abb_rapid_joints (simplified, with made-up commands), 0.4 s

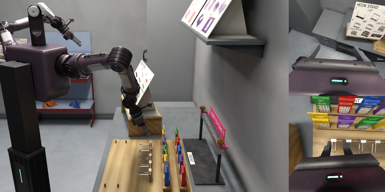R joints 28 109 -71 127 -41 -36 160, 283 -515 116, 21 -41 -89, -82 -57 7, 36. L joints 143 58 -121 97 -54 31 97, 586 221 511, 48 -50 -72, -72 -69 0, 110. Torso joints 850. Base. Camera -929 -1208 827, 81 48 -33, 51 -86 0
T_ROB_R: MoveAbsJ [28.5,108.7,-71.1,126.6,-41.5,-35.7,159.5], v10, fine, tool0;
T_ROB_R: g_MoveTo 36.2;
T_ROB_L: MoveAbsJ [143.3,58.4,-121.5,96.6,-53.6,31.4,96.9], v10, fine, tool0;
T_ROB_L: g_MoveTo 110.0;
Set_torso [850.3];
Set_base [0.0,0.0,0.0];

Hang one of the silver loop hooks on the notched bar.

T_ROB_R: MoveAbsJ [24.9,101.0,-76.0,127.9,-33.1,-50.3,165.7], v150, fine, tool0;
Set_base [0.1,0.1,0.0];
